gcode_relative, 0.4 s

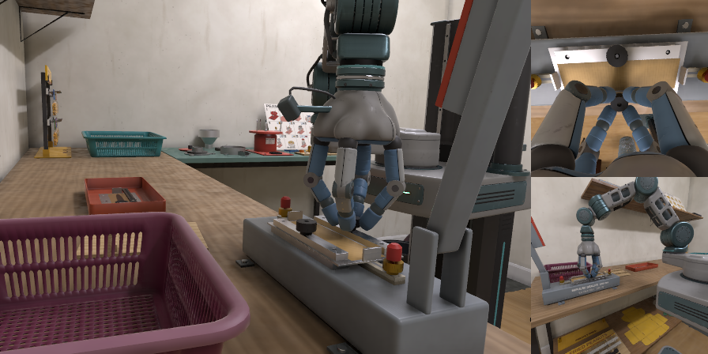R 468 253 99, 0 0 -100, -83 -56 0, 21, tips 0 -21 157, 20 0 158, 0 19 158, -20 0 158. Camera 871 664 230, -54 -83 -15, -84 54 3

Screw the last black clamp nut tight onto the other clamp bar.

G91 G1 X-0.2 Y0.4 Z0.0 A-0.1 B0.1 C-41.1 S2.9
M100 (thumb) 0.0 15.4 -9.0
M100 (index) -21.9 0.0 -15.8
M100 (middle) 0.0 -22.1 -16.4
M100 (ring) 22.6 0.0 -17.0
